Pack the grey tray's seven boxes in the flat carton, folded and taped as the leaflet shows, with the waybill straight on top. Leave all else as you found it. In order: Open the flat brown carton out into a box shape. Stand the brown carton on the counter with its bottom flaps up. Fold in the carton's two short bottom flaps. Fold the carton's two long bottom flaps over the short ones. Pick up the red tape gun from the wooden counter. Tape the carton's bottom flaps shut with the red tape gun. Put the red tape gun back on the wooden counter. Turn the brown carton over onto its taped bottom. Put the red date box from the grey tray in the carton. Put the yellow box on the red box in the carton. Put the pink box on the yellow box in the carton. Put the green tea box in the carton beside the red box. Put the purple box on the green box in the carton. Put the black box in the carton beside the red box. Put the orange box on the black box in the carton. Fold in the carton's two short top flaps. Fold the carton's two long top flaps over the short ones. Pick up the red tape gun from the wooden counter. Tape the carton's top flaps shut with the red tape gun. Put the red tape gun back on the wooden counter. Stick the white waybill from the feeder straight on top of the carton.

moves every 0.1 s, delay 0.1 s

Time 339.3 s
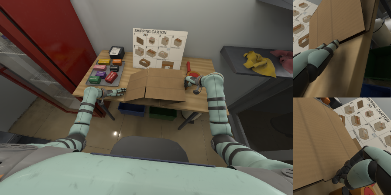C558 R570632358494599513455486588000t510541602i516528599m503542605e588617265 L448664355514599510423517438024t547413562i523382582m506371584e425621266

R473480501
R470481501e485498512 Li513494492m498504505
R467483501i499490493e485497513 Li514493491m498503504
R463486502m502485491e494494513 Lm497503504
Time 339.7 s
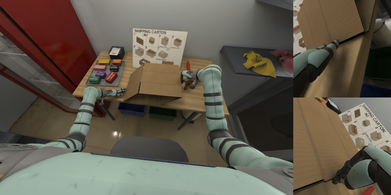C558 R562622359494599514455485588000t510540602i516528599m503541606e584616270 L448663355514598510424517438023t547413562i521382583m506371585e425621266

R461490502e494494513 Li514494491
R459496502e491495512 Li515494489
R457501502t506519490i500499499m502491494e492495511 Lm498503504
R458504503t505519490i500496498e492495511 Li513494489
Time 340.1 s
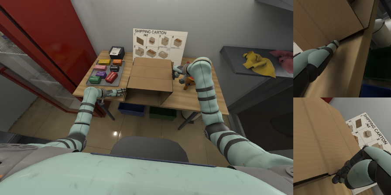C558 R545615361494599513454486588000t510543601i516529600m502542606e582612277 L449664355514598511423518438025t547413562i529379580m503371585e426621267

R459498503t505516492i500497498m502492495e493491514 Li507496492m500503504
R459501502t507526483i499488492m503488493e495489515 Li503497494
R458505501t506520488i499491494m503489494e494489514 Li500498497
R459510501t507526483i499487491m503487492e492490514 Li497499500m501504504
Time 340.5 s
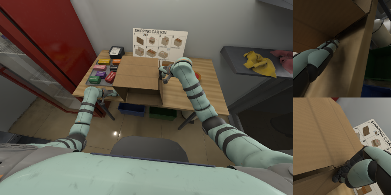C558 R526617362494599512455486588000t510544601i516531601m502542606e579609282 L449664355513599511422517440027t547413562i537376573m502370585e426621266

R463512502t507525483e492490513 Li496498499
R479508501i499488491e495494508 Li496500501m502504505
R494501499i499488492 Li496500501m503504504
Rt507523484 Li496501502m503505505
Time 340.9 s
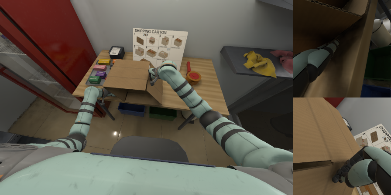C558 R513621362494599512454486588000t511546600i516531600m503543606e576605287 L450664355513599510422517440027t547413562i532376575m502370584e426621266

Li496500500m503507507
Li496499499m503505504
Rt506519488i499490492m502488492 Li496499499m503504503
Rt504513494i500494495m502490494 Li497499498m503504502
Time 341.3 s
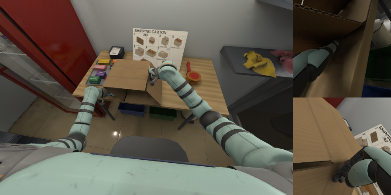C558 R513621362493599512454486588000t511547599i516531601m503543606e576605287 L449663355513599511422517440025t547413562i527379581m502372586e426621266

R501499499t503506499i501499498m501493496 Li496499498m504504502
Rt502498503i502505501m501495498 Lt499500500
Rt501492504i503508502m501498499 Li498500499m503505504
R501498499t501493502m501498499 Li500499498m502502501
